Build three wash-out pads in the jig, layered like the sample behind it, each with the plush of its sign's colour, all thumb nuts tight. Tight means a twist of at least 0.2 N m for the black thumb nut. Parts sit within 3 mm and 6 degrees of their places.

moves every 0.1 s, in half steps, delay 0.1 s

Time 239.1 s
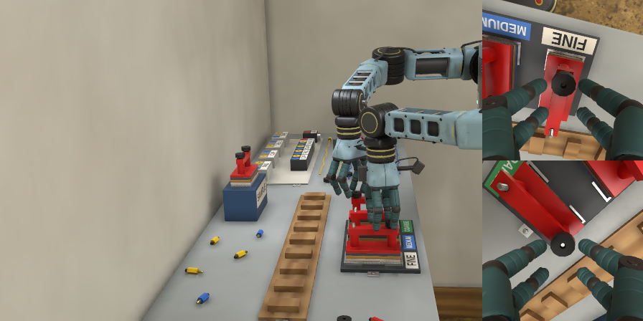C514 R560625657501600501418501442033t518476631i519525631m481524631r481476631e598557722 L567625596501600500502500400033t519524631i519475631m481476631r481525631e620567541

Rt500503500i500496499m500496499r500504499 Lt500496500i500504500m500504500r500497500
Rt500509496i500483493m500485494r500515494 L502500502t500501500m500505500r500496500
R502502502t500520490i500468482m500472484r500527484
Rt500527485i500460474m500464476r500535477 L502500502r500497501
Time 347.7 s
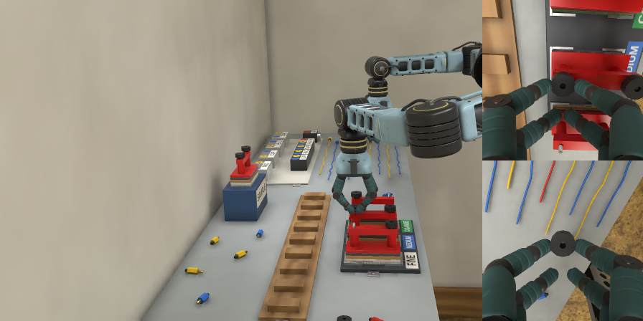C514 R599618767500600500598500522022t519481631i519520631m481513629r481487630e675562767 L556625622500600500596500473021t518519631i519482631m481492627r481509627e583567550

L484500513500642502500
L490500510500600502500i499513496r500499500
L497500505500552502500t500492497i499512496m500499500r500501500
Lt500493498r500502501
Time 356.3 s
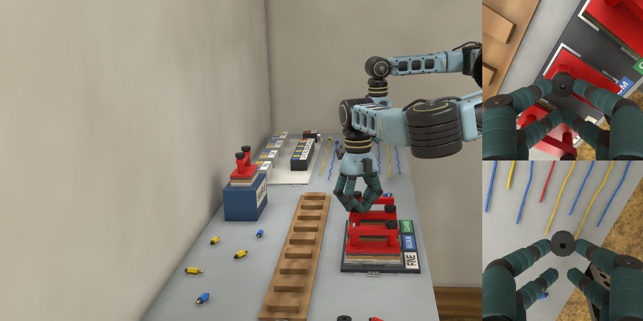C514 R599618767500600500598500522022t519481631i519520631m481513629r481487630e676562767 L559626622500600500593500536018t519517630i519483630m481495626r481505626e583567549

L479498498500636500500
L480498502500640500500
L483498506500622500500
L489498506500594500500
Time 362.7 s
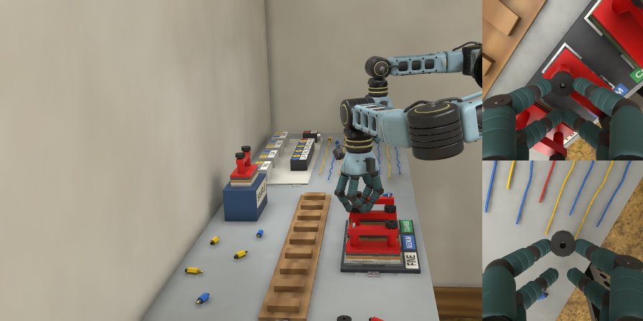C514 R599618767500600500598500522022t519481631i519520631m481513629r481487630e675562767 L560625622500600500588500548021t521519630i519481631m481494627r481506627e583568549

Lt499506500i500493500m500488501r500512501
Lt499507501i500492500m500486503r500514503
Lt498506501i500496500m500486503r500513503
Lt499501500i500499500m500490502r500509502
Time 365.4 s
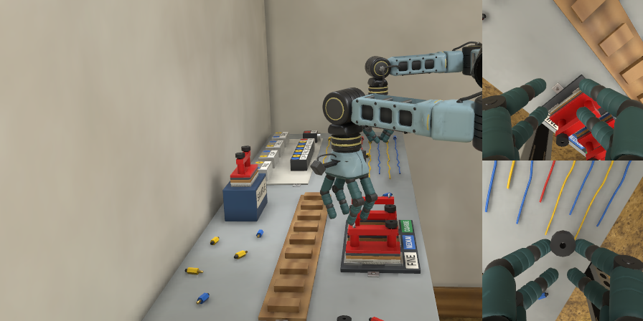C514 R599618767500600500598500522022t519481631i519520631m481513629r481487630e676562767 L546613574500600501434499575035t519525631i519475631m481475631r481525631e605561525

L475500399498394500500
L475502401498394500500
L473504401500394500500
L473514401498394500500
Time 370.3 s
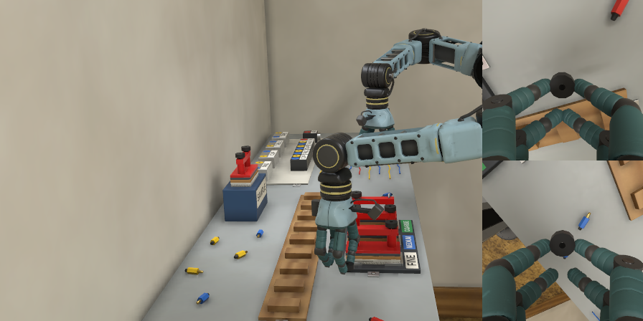C514 R585616700500600502421499561022t519481631i519519631m481513629r481487629e631548760 L538631559499600499454499411020t519518630i519481631m481494627r481506627e606564525

R479500392498392500500i500482493e414492432 L522454616502448498500t500493498i500513496m500499500r500500501
R479500392498394500500i500483494m500494498r500506498e419496427 L522454616502450500500i500512496
R481498392498394500500t500508498i500487496m500499500r500500501e424500420 L522456616502450500500t500493498i500511496m500499500r500501500
R481498392498394500500t500506499i500490497m500503501r500497501e429502415 L523456612502452500500t500494499i500510497m500498501r500502501
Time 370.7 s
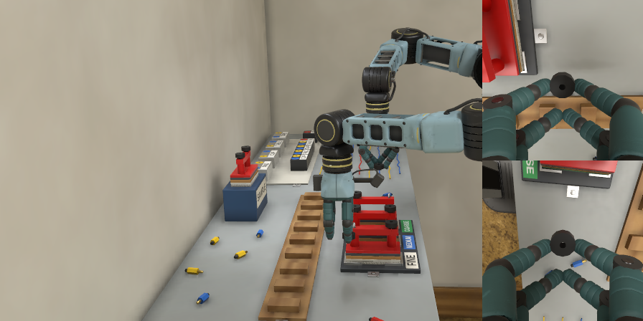C514 R582616682500600501400500501020t519482631i519518631m481507627r481494627e616546748 L542623579500600499484499401021t519518631i519481631m481493628r481507628e600564529

R481500392498394498500t500504499i500492498m500505502r500495502 L520462596502458500500t500495499i500509497m500497501r500503501
R480500396498396500500t500503499i500493498m500506502r500494502 L516470574500468500500
R483500410498410500500i500495499m500506502r500494502 L511482543500480500500t500495499i500507498m500497501r500503501
R487498429498430500500t500503499i500496499 L506492519t500496499i500506498m500497501r500504501
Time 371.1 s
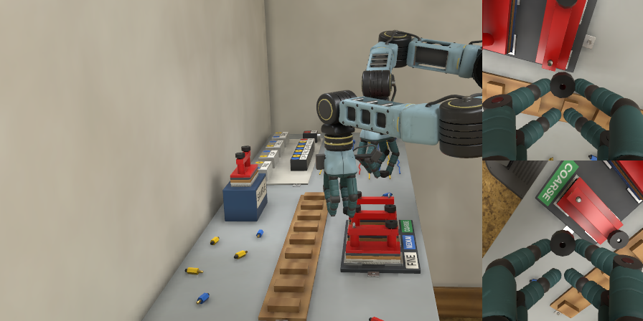C514 R578616663500600501419501442021t519482631i519519631m481510629r481490629e604547733 L545616596500600499509499400021t519519631i519481631m481490628r481509629e593564536

R493498457498458500500m500503501r500497501 Lm500497501
Rt500504499i500494498m500501500r500499500 L502498502502500500500i500505499
Ri500493498m500499500r500501500 Li500506498r500501500
Lt500495498i500508497m500502499r500498499
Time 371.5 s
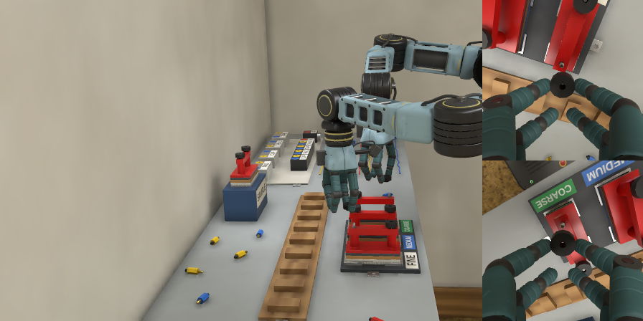C514 R576616653500600501441501419022t519481631i519519631m481514630r481486630e600548725 L545616598500600500514500401022t519519631i519481631m481488629r481513629e591564537

Lt500494498i500510497m500503499r500497499
Lt500493498i500511497m500504499r500496499
Lt500492497i500514495m500506498r500494498
hold
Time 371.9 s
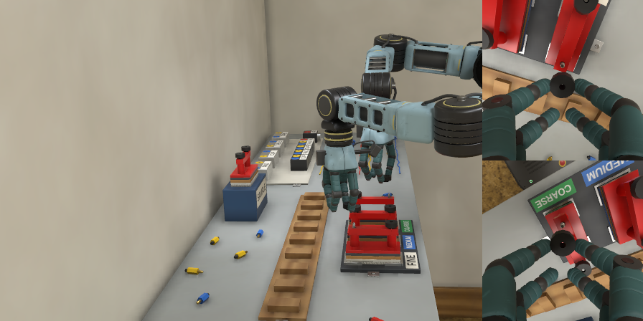C514 R576616654500600500441500419022t519481631i519519631m481513630r481487630e600548725 L545616598500600500514500401021t519518631i519481631m481489628r481511629e592564537

R503500504 Li500512496m500502499r500498499
Lt500494499i500510497m500499501r500501501
Ri500494498m500501500r500499500 Lt500495499i500509497m500498501r500502501
Lm500498501r500502501
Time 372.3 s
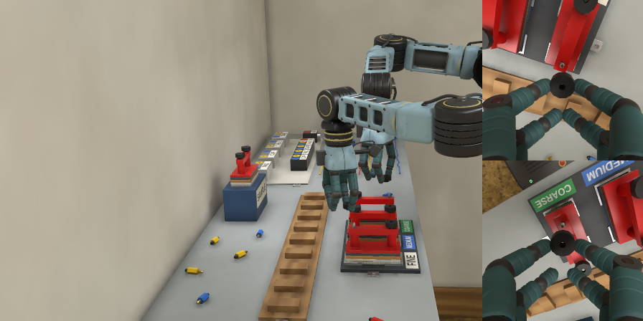C514 R576616654500600500441500419022t519481631i519519631m481513630r481487630e600548725 L545616598500600500514500401021t519518631i519481631m481492628r481508628e592564537

Rt500503499 Lt500495499i500507498m500497501r500503501
Lt500496499i500506498m500496501r500504501
R506508499t500504499i500493498m500499500r500501500 L509510502t500497499i500504499m500495502r500505502
R511526496 L515528505t500498499i500503499m500495501r500505501
R515538493 L519540504t500497499i500505499m500497501r500503501
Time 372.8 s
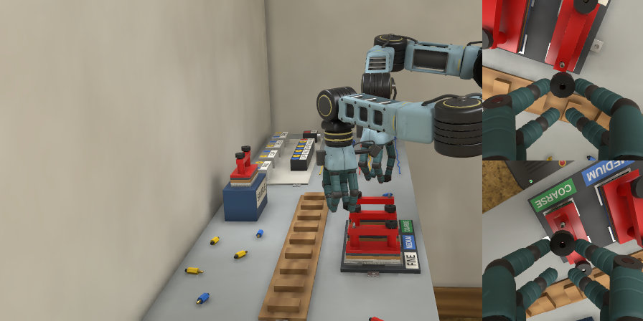C514 R576616654500600500441500419022t519481631i519519631m481514630r481486630e600548725 L546616598500600500514500401022t519519631i519481631m481488629r481512629e592564537

R511536496 L515538503t500495499i500508498m500501500r500499500
R508528498 L509528502t500492498i500512497m500507498r500493498
R504522501 L504522501t500489496i500516494m500511495r500489495
R502516502 L502514502t500491497i500514495m500508497r500492497
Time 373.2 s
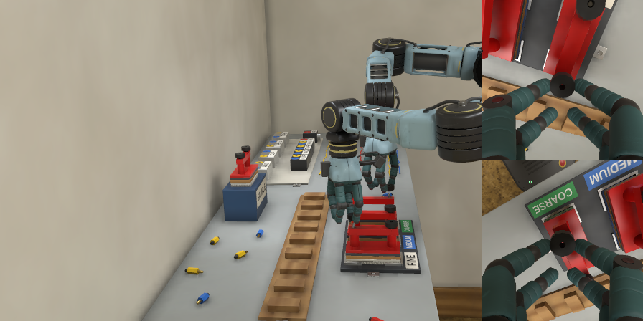C514 R578622653500600500441500419022t519481631i519519631m481513630r481487630e599551724 L548622599500600500513500401021t519518631i519481631m481487630r481513630e593566536

Lt500494498i500511497m500501500r500499500
R502502502 L502502502t500496499i500508498m500496502r500504502
Lt500497499i500506498m500494502r500506502
Ri500494498m500501500r500499500 Lt500498499i500505498m500494502r500506502
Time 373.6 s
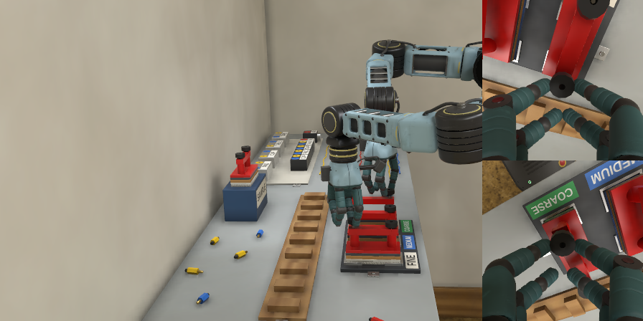C514 R578624653500600500441500419022t519481631i519519631m481513630r481487630e599552724 L548624599500600500513500401021t519518631i519481631m481492628r481508628e593566536

Lm500495501r500505501
Lm500497501
Lt500494498i500509497m500503499r500497499
R502502502m500499500r500501500 L503502504t500491497i500514495m500509497r500491497
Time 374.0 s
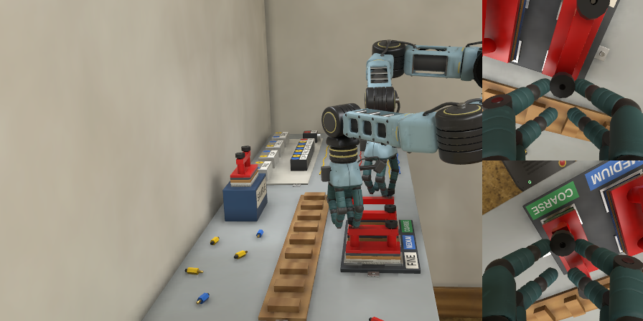C514 R578624653500600500441500419022t519481631i519519631m481514630r481486630e599552724 L548625599500600500513500401022t519519631i519481631m481486630r481514630e593567536

R503506504500506500500 L503506504498508500500t500486495i500521491m500515493r500485493
R508508509500546500500 L504506511498548500500i500521492e491496508
R515504513500594502500e504492509 L504504518500594500500t500488496i500519493m500506497r500494497e488494511
R521500514500628502500e507486515 L507500523500630500500t500491497i500516494m500502499r500497499
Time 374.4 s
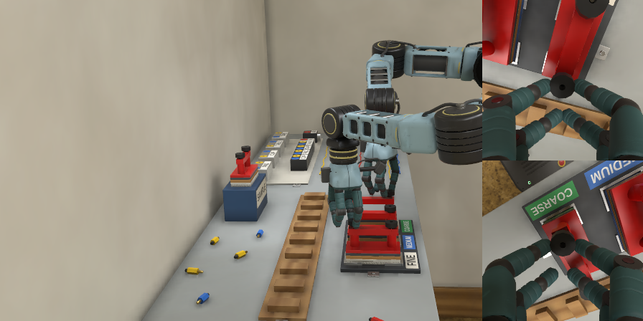C514 R578625653500600500436500423021t519481631i519519631m481513630r481487630e599553724 L548625599500600500506500400020t519518630i519482631m481494627r481506627e592567537

R527500513498642502500 L511500522500642500500i500514495m500501500r500499500
R528500506498644500500 L517500521500646500500t500492498i500513496m500500501r500500501
R529500500498644500500 L520500518500646500500i500512496
R527500494500644500500m500501500r500499500 L523500514500646500500t500493498m500500501r500501500
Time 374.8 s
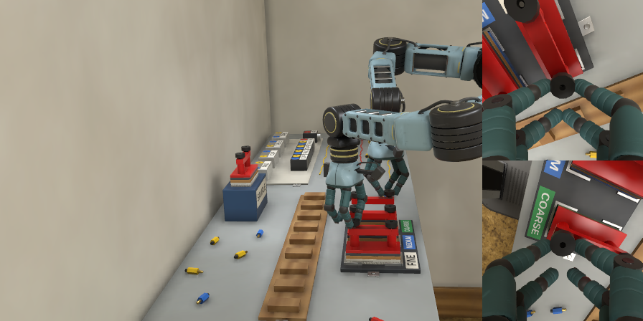C514 R582625655499600500400499492021t519481631i519519631m481513630r481487630e600551727 L549625603500600500433500426020t519518631i519482631m481493627r481507627e591566538

R524500489500644500500i500495499 L524500509500646500500t500494498i500509497m500498500r500502500
R521500485500644500500e495494485 L525500503500646500500t500495499i500507498m500497501r500503501e505492495
R516500480500644500500e494492481 L526500499500646500500t500496499i500506498m500496501r500504501e507490494
R512500479500644500500i500493498m500499499r500501499 L523500493500646500500t500495499i500507498r500502501
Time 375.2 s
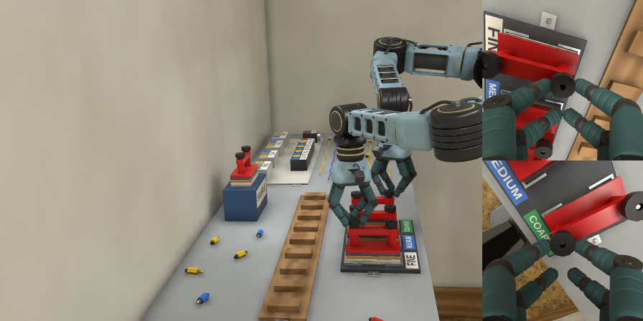C514 R586625653500600500429500570021t519481631i519519631m481513630r481487630e600550726 L553625604500600500400500504021t519519631i519482631m481492628r481509628e591566538

R507500476500646502500 L522500489500646500500t500494498i500508498m500499500
R501500475500646502500t500505499 L519500484500646498500t500493498i500510497m500502499r500498499
R495500477498644502500i500492498m500499500r500501500 L515500483500646498500t500492498i500511497m500504499r500497499
R492500479498644500500t500507498i500491497m500497499r500503499 L510500480500644498500i500512496r500496499
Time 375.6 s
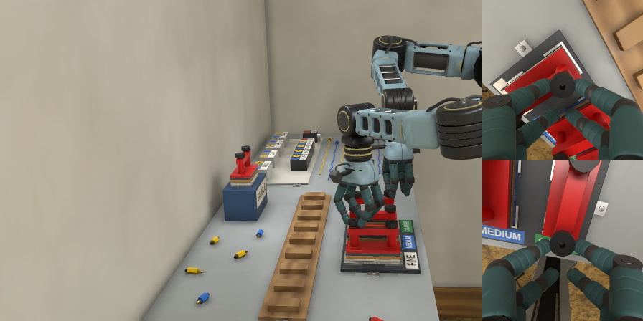C514 R588625649500600501507499600021t518481631i519519631m481512629r481488629e598549721 L556625602500600500439500579021t519518631i519481631m481489629r481511629e593565536

R486500481498644500500e495492477 L506500478500646500500
R483500485500644500500t500506498m500499500r500501500e495492477 L499500478500646500500t499494498i500511497m500499500r500499500e514490487
R478500490500644502500t500504499i500493498m500502501r500498501 L495500478500646500500t499495499i500508498m500497501r500503501
R476500495500644502500i500494498m500503501r500497501 L490500482500646500500t500496499i500506498m500495501r500505501
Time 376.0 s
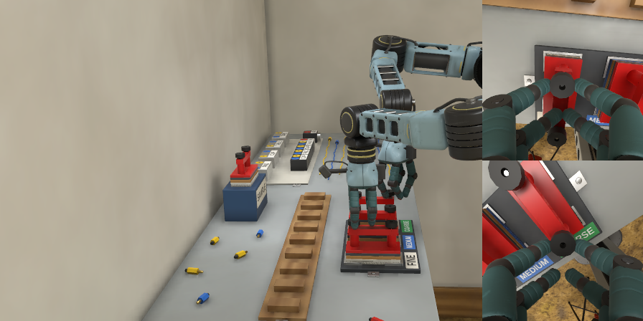C514 R585625645500600500580500560021t518482631i519519631m481510628r481490629e597548717 L557626599500600500522500598021t519518631i519481631m481492628r481508628e596564533

R476500501498646502500t501503499i500495499m500503501r500497501 L487500484500646500500t500497500i500505499m500495502r500506502
R477500505498644500500m500503501r500497501 L483500489500646500500i500504499m500495502r500505502
R478500511498644500500i499495499 L480500492500646500500t500497499i500505499m500497501r500503501
R481500516500644500500t500504499i499493498m500499500r500501500 L479500498498646500500e489494508
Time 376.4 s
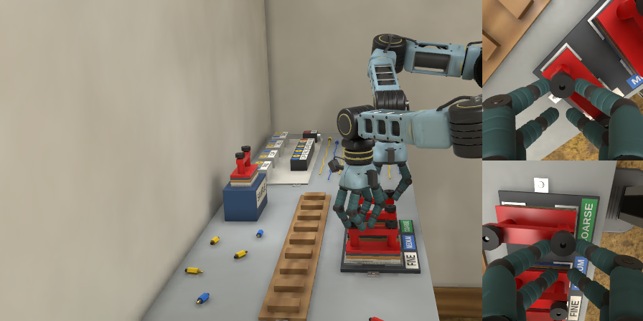C514 R581625644500600500597500478022t518482631i519519631m481513630r481487630e597548716 L555625595500600500589500546022t519518632i519481631m481487630r481513630e597563532

R484500522500644502500t500505498i499491497m500497499r500503499 L478500503498646500500t500498499i500505499m500499500r500501500
R489500525500644502500i499490497m500496499r500504499e506482509 L479500508498646500500
R493498524498636502500t500506498i499491497 L482500512500638500500t500495499i500509498m500503499r500497499
R498498519498596500500i499491497r500502499 L490500510500598500500t500492497i500512496m500507497r500493497
